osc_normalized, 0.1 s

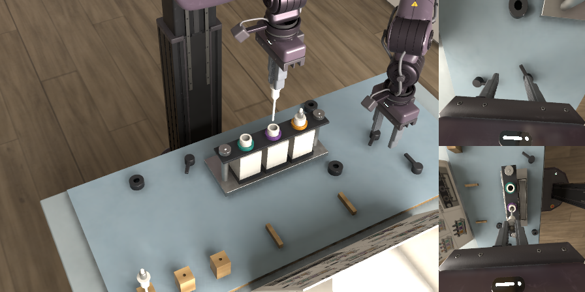R 430 -41 1136, 0 -1 -100, -100 0 0, 12. L 514 224 925, 0 -1 -100, -100 0 0, 52. Base. Camera 1178 -545 1933, -60 30 -74, 45 89 -1

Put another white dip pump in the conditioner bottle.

[0.001, 0.002, -0.012, 0.006, 0.006, -0.013, 1.00, 0.002, -0.001, -0.001, 0.000, 0.000, 0.000, 0.05, 0.000, 0.000, 0.000]
